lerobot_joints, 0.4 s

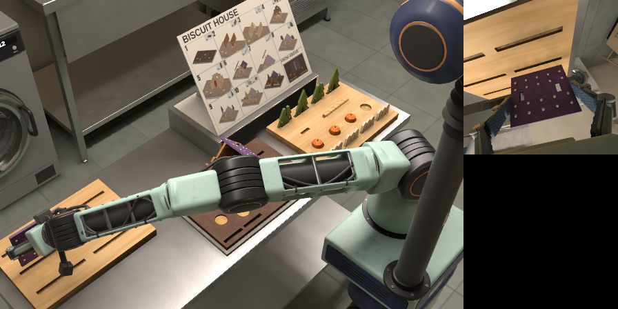R joints -64 77 -28 43 -19 41 76, 627 550 108, 71 -1 -71, 2 100 0, 129. Torso joints 451. Base. Camera -288 825 1196, 50 -51 -70, -71 -71 0
{"j1.pos": -64.1, "j2.pos": 76.9, "j3.pos": -28.1, "j4.pos": 43.3, "j5.pos": -18.8, "j6.pos": 40.7, "j7.pos": 76.3, "grip.pos": 94, "t1.pos": 450.9, "forward.pos": 0.0, "left.pos": 0.0, "turn_left.pos": 0.0}

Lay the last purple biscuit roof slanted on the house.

{"j1.pos": -64.8, "j2.pos": 67.3, "j3.pos": -27.6, "j4.pos": 55.7, "j5.pos": -14.8, "j6.pos": 46.7, "j7.pos": 80.3, "grip.pos": 91, "t1.pos": 450.9, "forward.pos": 0.0, "left.pos": 0.1, "turn_left.pos": 0.0}
